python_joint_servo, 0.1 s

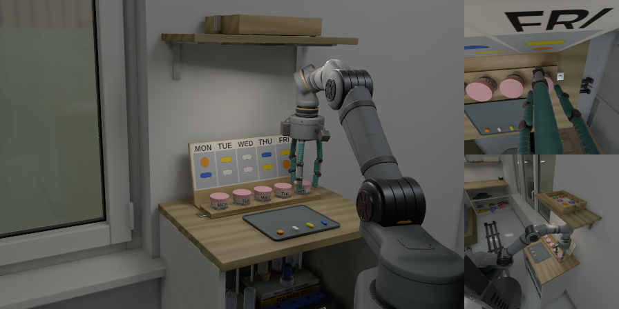R joints 73 -12 39 60 -30 97 -84, 319 -541 846, 0 0 -100, -11 -99 0, 60. Torso joints 565. Base. Camera 183 742 1253, 26 -93 -25, -96 -27 2
arm.servo_j([1.276, -0.206, 0.687, 1.041, -0.516, 1.695, -1.474])
arm.gripper.move(0.060)
torso.move(0.565)
base.move(0.000, 0.000, 0.000)

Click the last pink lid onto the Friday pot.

arm.servo_j([1.264, -0.192, 0.675, 0.989, -0.553, 1.779, -1.513])
